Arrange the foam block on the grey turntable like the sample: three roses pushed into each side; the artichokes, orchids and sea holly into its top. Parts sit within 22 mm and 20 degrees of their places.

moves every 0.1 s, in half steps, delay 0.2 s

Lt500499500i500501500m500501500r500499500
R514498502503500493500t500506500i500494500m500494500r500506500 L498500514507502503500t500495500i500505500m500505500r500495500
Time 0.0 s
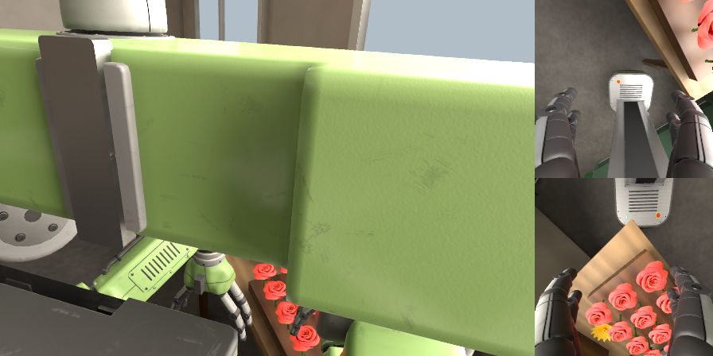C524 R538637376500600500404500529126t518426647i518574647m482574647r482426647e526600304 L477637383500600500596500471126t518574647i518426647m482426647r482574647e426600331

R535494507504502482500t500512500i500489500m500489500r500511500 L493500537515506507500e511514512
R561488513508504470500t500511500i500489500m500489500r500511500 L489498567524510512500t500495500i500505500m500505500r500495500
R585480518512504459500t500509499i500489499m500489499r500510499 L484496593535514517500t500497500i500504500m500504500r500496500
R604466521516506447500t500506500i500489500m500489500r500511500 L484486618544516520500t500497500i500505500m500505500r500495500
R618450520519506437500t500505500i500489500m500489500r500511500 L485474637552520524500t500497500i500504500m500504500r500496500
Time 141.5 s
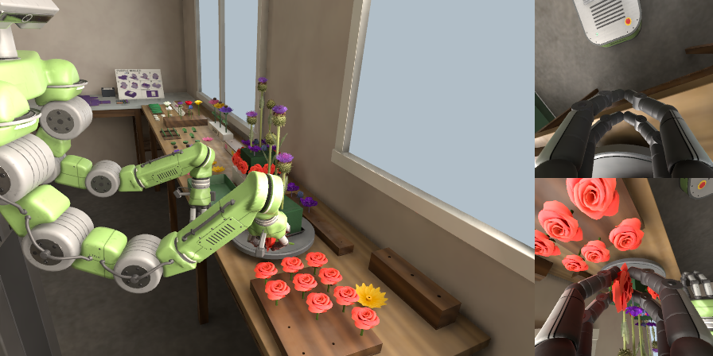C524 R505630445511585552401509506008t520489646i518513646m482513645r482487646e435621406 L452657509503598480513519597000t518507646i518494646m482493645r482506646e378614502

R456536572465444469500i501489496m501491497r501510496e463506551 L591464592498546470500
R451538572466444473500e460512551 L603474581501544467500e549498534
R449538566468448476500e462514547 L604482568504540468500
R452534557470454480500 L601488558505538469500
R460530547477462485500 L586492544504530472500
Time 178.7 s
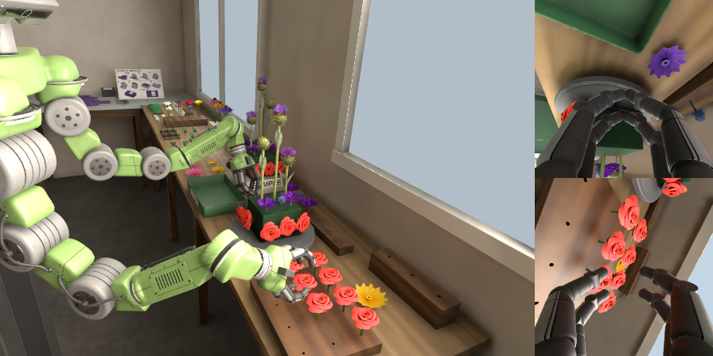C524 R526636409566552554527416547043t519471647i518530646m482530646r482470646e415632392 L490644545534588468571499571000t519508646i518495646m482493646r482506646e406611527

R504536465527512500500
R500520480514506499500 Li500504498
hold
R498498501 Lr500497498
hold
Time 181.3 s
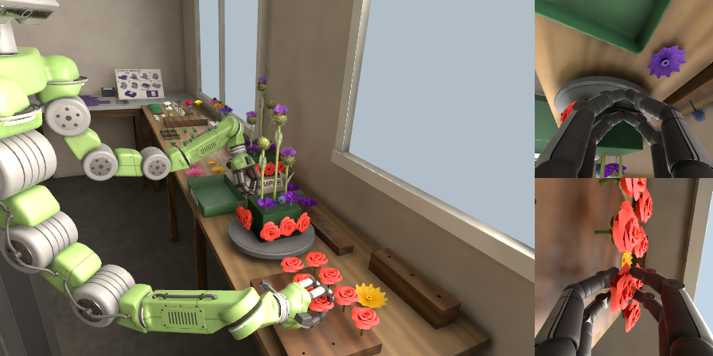C524 R538648411570541558532409526012t519487646i518515646m482517646r482486646e419633392 L491644545534588468571499571000t519508646i518495646m482494646r482507646e406611527

R489432513491486494500
R477424526481474487500
R465422540470460480500
R459418552463450473500
R455418557459444471500t499507497i500489496m500491497r500510496
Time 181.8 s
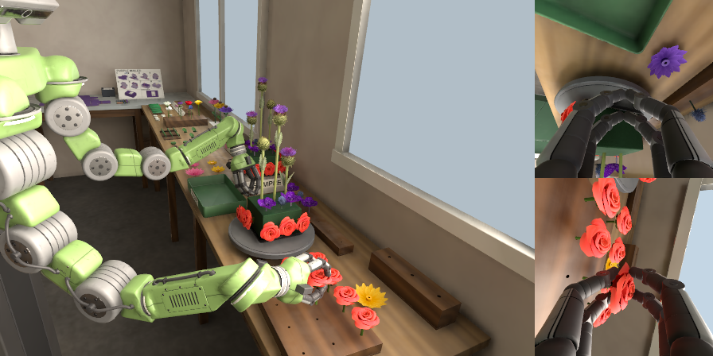C524 R533631416563543565517411543011t519487646i518515646m482517645r482486646e423628392 L490644545534588468571499571000t519508646i518495646m482494646r482507646e406611527

R453424558459444471500t499508497i500488496m500490497r500511496
R453430558459444468500m500489497
R453440558460442465500i500488495
R455446560460442465500t500508497m500489496
R457458561463444465500
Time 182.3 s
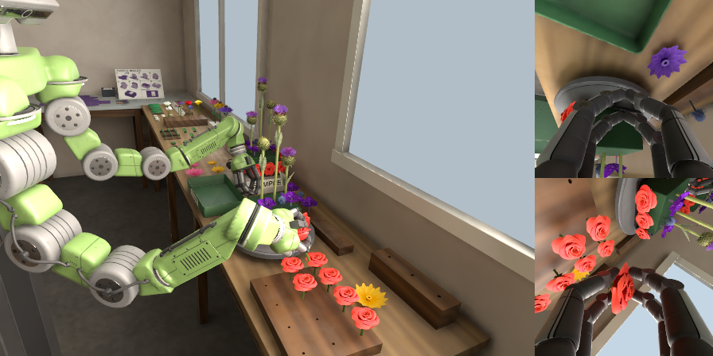C524 R521612432542555572464437569010t519488646i518514646m482516646r482487646e430620395 L490644545534588468571499571000t519508646i518495646m482494646r482507646e406611527

R457466561463446463500
R456482559465446461500 Lr500496498
R455494557465444461500 Li500504498
R454512556464444464500
R456524555463446465500 Lr500496499
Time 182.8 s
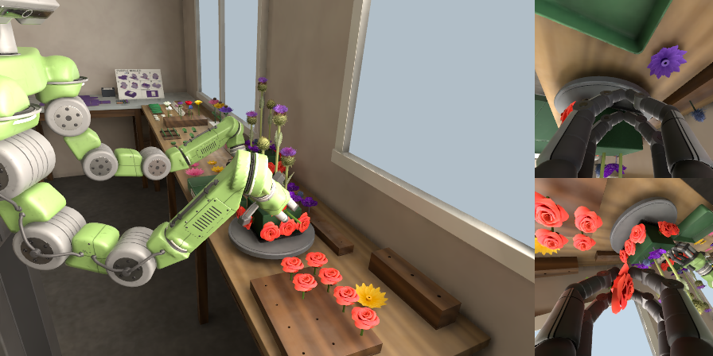C524 R509606448527568568417481552009t519488646i518514646m482515645r482487646e434614403 L490644545534588468571499571000t519508646i518495646m482494646r482507646e406611527

R454540553461446467500
R453552551459446468500
R452562550459446468500
R450572551459446468500
R449578549458448469500
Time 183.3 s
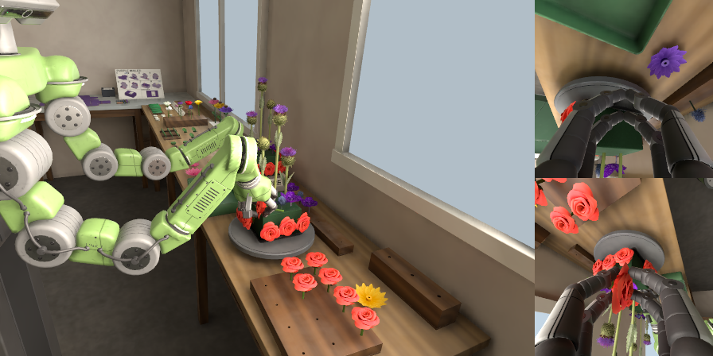C524 R497618462520583552402521504009t519489646i518513646m482515645r482487646e430618414 L490644545534588468571499571000t519508646i518495646m482494646r482506646e406611527

R451582545457450472500 L499500496
R455580540462454475500 L505504486501500502500
R461572535468460479500 L512508476504500505500
R470558527474470482500 L515510469506500508500
R477544516481478487500 L513510471506500508500
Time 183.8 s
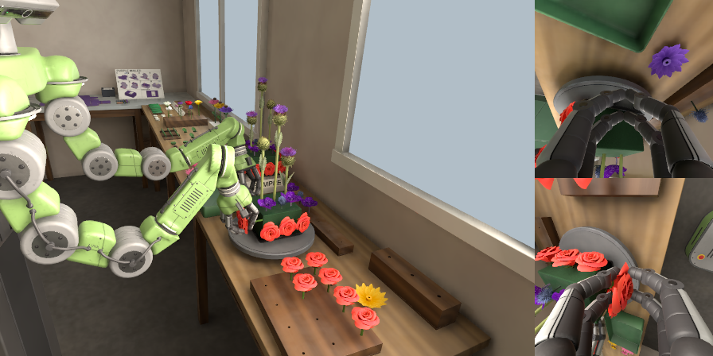C524 R485641474525593527422536449008t519489646i518513646m482515645r482488646e419630424 L492646542532590469571499571000t519508646i518495646m482494646r482506646e407611525

R486524508490486493500 L509506481
hold
hold
hold
Li500503499
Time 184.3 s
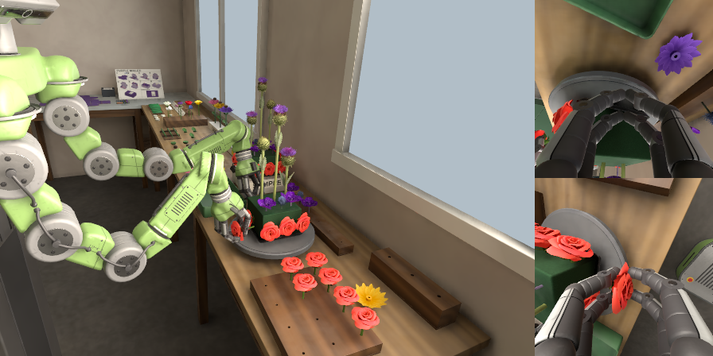C524 R483646476527593523429536440008t519489646i518513646m482515645r482488646e415634426 L494647539529591471571500571000t519508646i518495646m482494646r482506646e409611523

hold
L498498497
hold
R498500497
Lr500497498
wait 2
R504500502497500502500
R511500505494500505500
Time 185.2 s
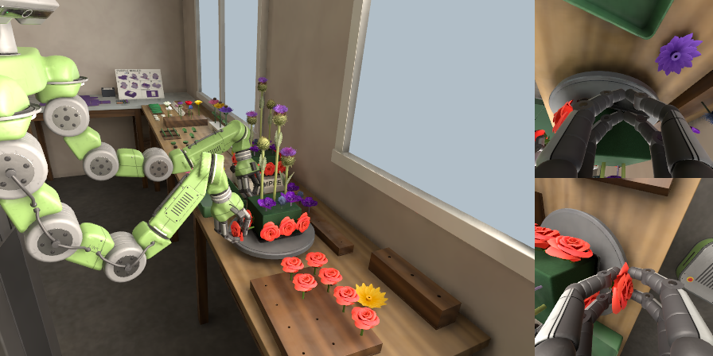C524 R483646476527593523428536440008t519489646i518513646m482515645r482488646e415634425 L494647539529591471571500571000t519508646i518495646m482494646r482507646e409611523

R518498511
R520498518
R521498519
R519498516
R515498511
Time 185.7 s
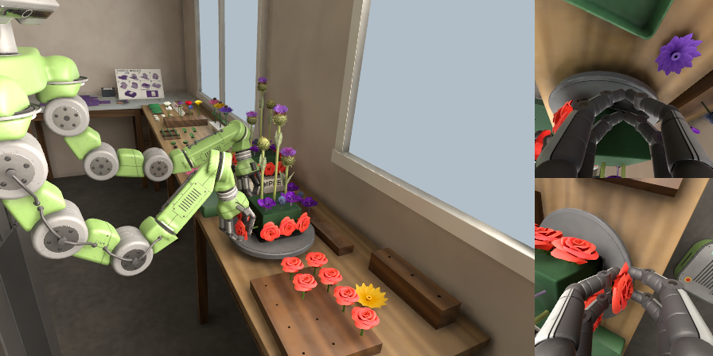C524 R487647479525595520427532439008t519489646i518513646m482515645r482488646e420630429 L494647539529591471571500571000t519508646i518495646m482494646r482507646e409611523

R510496507
R505498504
R503498500
hold
Rt499506497i501488495m501490496r501508497
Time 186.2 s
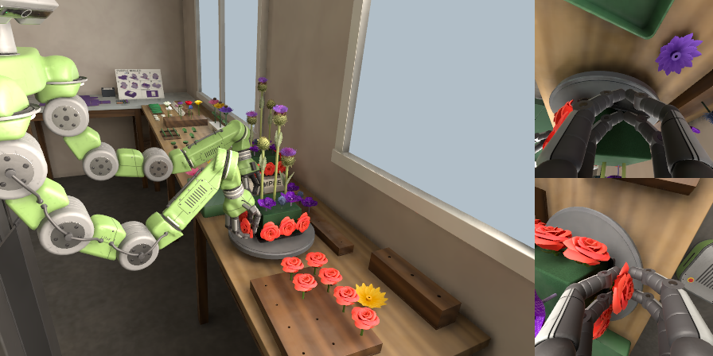C524 R490647482525595520428532439008t519489646i518514646m482515645r482488645e422629431 L494647539529591471571500571000t519508646i518495646m482494646r482507646e409611523

Rt499505498i501491497m501492497r501506498 Lr500496499
R499496498502502499500t500502499i500497499m500497499r500502499
R499496498505502496500t500499500i500501500m500501500r500499500
R498496497513502493500t500499500i500501500m500501500
R496494495519502489500t500498500i500501500m500501500r500498500
R495490494529502482500t500497500i500501500m500501500r500497500
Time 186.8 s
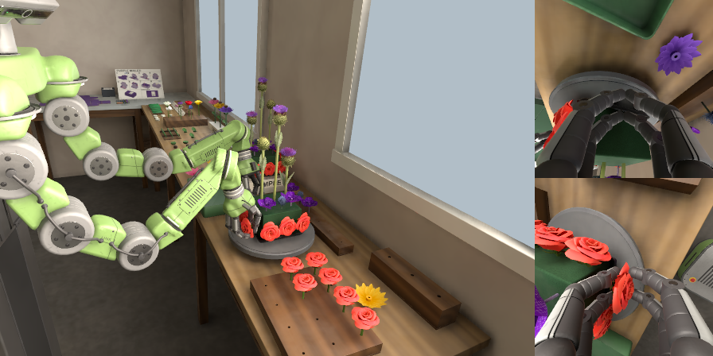C524 R490646482527594523428535441011t519488646i518516646m482517646r482487646e420630429 L494647539529591471571500571000t519508646i518495646m482494646r482506646e409611523

R494482492538502477500t500492500i500505500m500505500r500494500
R495478489543504474500t500487501i500512500m500512500r500488501
R496478488541504475500t500486501i500516500m500516500r500486501
R497484492525502484500m500516500
R499494496510502493500i500504500m500506500
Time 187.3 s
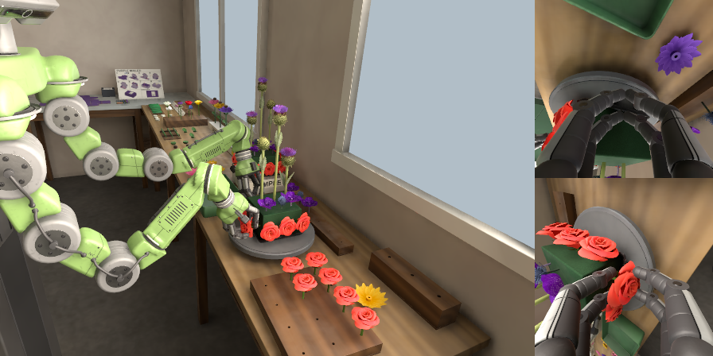C524 R490642481544576548436564458030t519478646i518524647m482526646r482479646e408641417 L494647539529591471571500571000t519508646i518495646m482494646r482506646e409611523

Ri500499500m500498500r500497500
Ri500497500m500493500
hold
R496498498
R500498500508500497500
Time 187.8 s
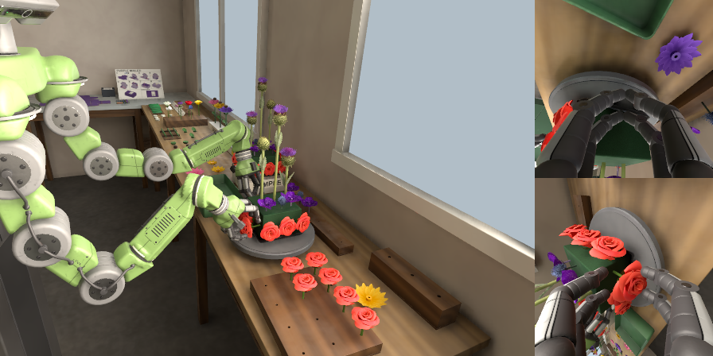C524 R490641480548570553439570464044t519471647i518531647m482532646r482470647e406642415 L494648539529591471571500571000t519508646i518495646m482494646r482506646e409611523

R504498502517502490500 Li500504498
R510498503521504488500
R516498508516504488500m500497501
R518498511m500495500
R519498516503502498500i500498500m500494500
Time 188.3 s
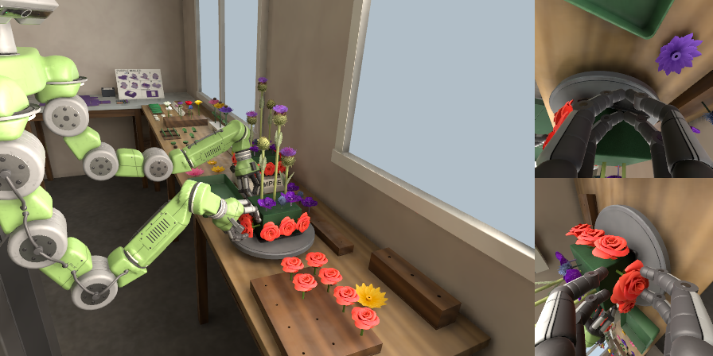C524 R492640481554559560443578474045t519471647i518532647m482534647r482470647e401644412 L494647539529591471571500571000t519508646i518495646m482494646r482506646e409611523

R518498514i500497500m500493500
R513498511m500492500
R507498507i500496499m500491499
Ri500496499m500490499
hold
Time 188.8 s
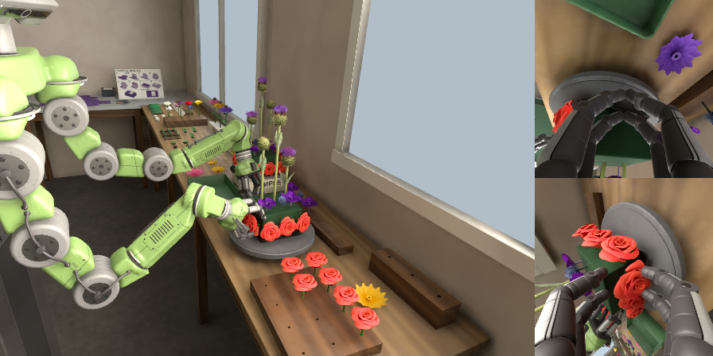C524 R495640484554559560443578475045t519471647i518531647m482534647r482470647e403643414 L494647539529591471571500571000t519508646i518495646m482494646r482506646e409611523

Rm500490499
R503496500502500499500m500490498
Ri500498500
hold
Rm500491498
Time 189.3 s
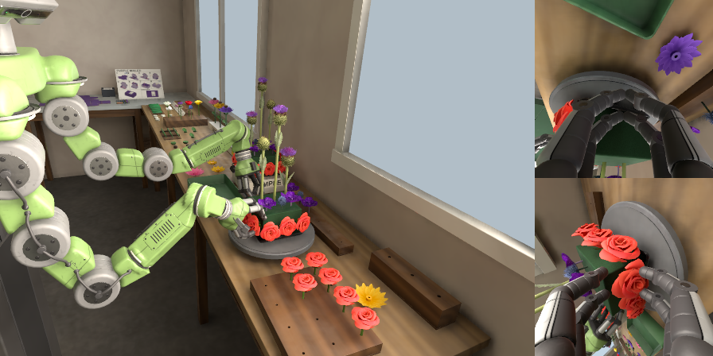C524 R495640484554558561443579475042t519471647i518529646m482531647r482470647e404643414 L494647539529591471571500571000t519508646i518495646m482494646r482506646e409611523

Li500503499
hold
Ri500499500
hold
Lr500497498
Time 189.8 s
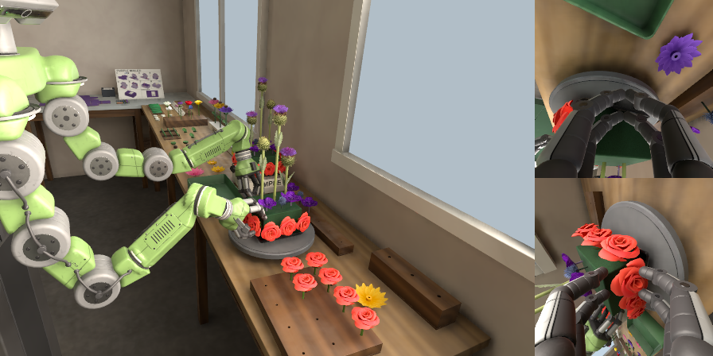C524 R495640484554558561443579475042t519471647i518529647m482529646r482470647e404643414 L494647539529591471571500571000t519508646i518495646m482494646r482506646e409611523

Ri500499500
hold
Lr500497499
R495494494m500493499 L499502496
R483490480 L503508490
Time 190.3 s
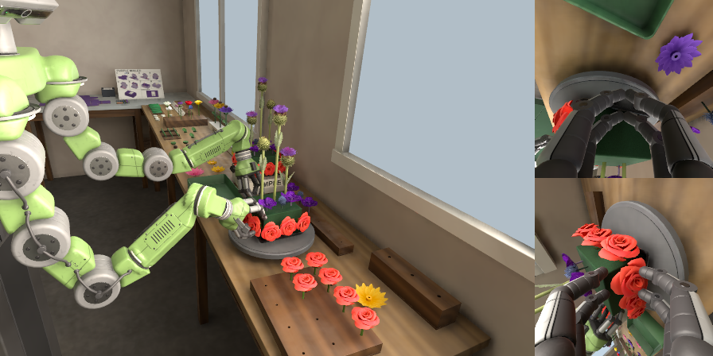C524 R495640484554558561443579475043t519471647i518529647m482529646r482470647e404643414 L494647539529591471571500571000t519508646i518495646m482494646r482507645e409611523

R482488461506506505500i500501500m500495499 L507516483
R499492441515516521500m500503501 L509520479
R522494428525522534500m500506501 L508522480
R537494419531528542500m500506501 L505522486501502502500
R542492415534532547500m500504500 L501520494
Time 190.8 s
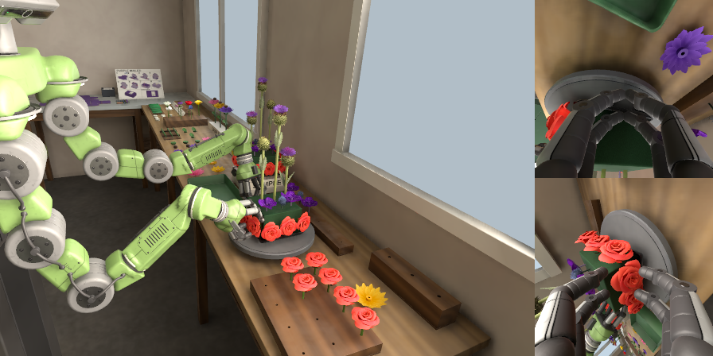C524 R495638473552559561431572490043t519471647i518530647m482526646r482470647e402644410 L496652535529591471571500571000t519508646i518495646m482494646r482507646e410613522

R544490414536534550500 L499516498
R541486416536534550500 L493512497502496499500
R537484419538532549500 L484512492500488500500t500489495i500516492m500516492r500484492
R534480424540532548500 L473512483498482501500t500479489i500528482m500529482r500471482
R530472429540532548500 L465512476498476501500t500473484i500535474m500536474r500464474
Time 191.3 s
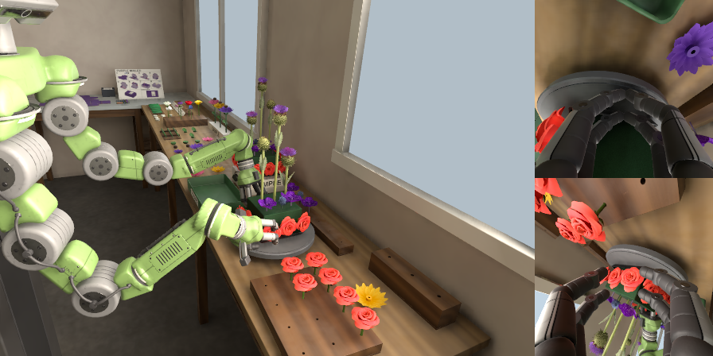C524 R505636452545559566411536529043t519471647i518530647m482530646r482470647e413640403 L496655534530591472570499572000t519509646i518496646m482494646r482507646e408615520

R523466434541532547500 L462510468498472501500
R517460441545532544500 L463510463498470501500r500465475
R514460448545532544500 L465510459498468501500m500535475
R513470453545532544500 L468510456497468500500i500535475r500464475
R514488458545532544500 L473510456497470500500
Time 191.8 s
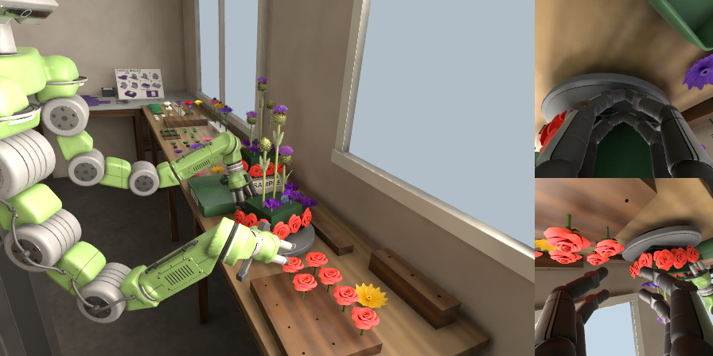C524 R512627435542550576421480558043t519471647i518530647m482530646r482470647e420635395 L488655528535592481550499587000t518506645i518497645m482495645r482505645e396623512

R515506462543532545500 L476510453496470501500
R517522465541532547500 L480510452496468501500
R518534467541532547500 L486510451498468501500m500536475
R521544468541530547500 L490510448498468501500
R522552469540530548500 L494510447497468500500
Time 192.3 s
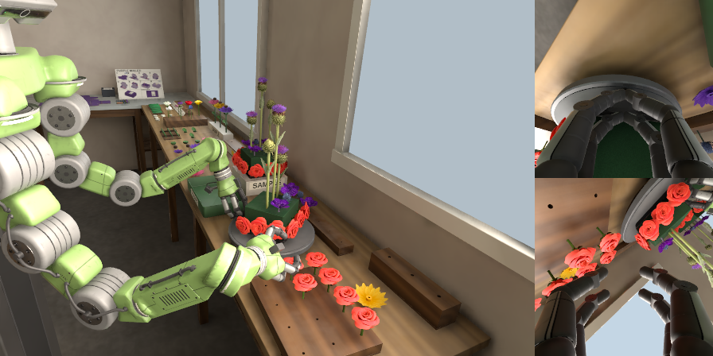C524 R516627424547537580459429557043t519471647i518530647m482530646r482470647e418636391 L481655517540591492523499597000t519506645i518497645m482495645r482505645e387627504

R522554472537528545500 L498510450497468500500
R519554479531524539500 L502510449497468500500
R515546484525520531500 L505510449497468500500
R511536487519516526500 L509510451499470498500
R506526491513510518500 L513510453499470498500
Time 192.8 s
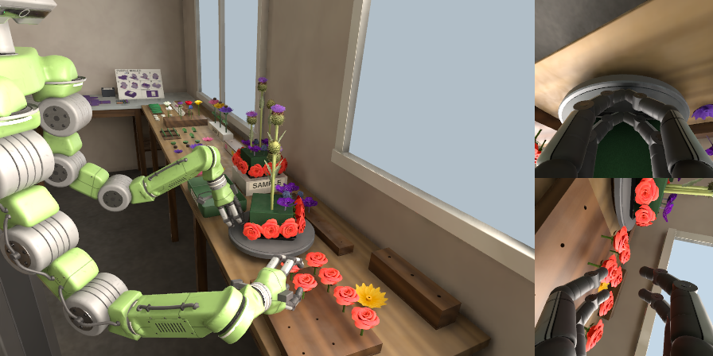C524 R522641417553530579505406532043t519471647i518530647m482530646r482470647e416637390 L480655504540592503494499600000t519506645i518497645m482495645r482505645e385627498

L514510458499472498500
R501502502 L514510465499476498500
L512510476499480498500
L508510484499486498500
hold
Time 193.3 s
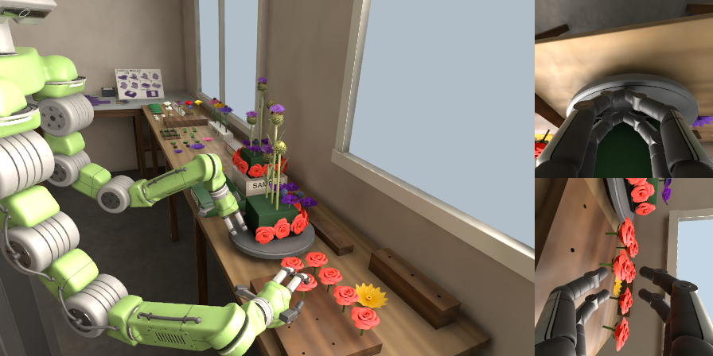C524 R523645415555529578517404524043t519471647i518530647m482530646r482470647e416637389 L484655493539591513469499595000t519506645i518497645m482495645r482505645e389625493

L499504498
L493488500
L488474497
L480462490
L475468489500500500500
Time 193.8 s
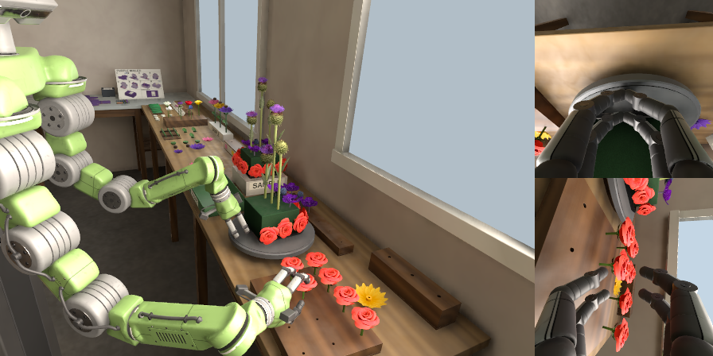C524 R524646415555530578517404524043t519471647i518530647m482530646r482470647e416638389 L484653491538591514465500594000t519506645i518497645m482495645r482505645e389624492

L480478492
L489490495
R498500501 L497496500
hold
Lt500480489i500528481m500529481r500471481
